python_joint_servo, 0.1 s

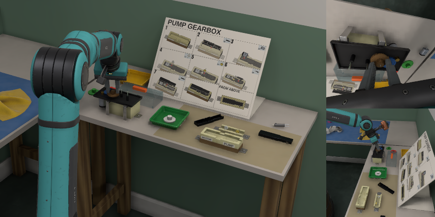R joints -27 10 100 1 49 -3, 735 351 86, 31 18 -93, -50 87 0, 23. Camera -619 -743 986, 73 47 -49, 56 -83 3
arm.servo_j([-0.475, 0.170, 1.740, 0.024, 0.862, -0.059])
arm.gripper.move(0.023)

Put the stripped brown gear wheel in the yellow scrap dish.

arm.servo_j([-0.475, 0.172, 1.742, 0.023, 0.859, -0.059])
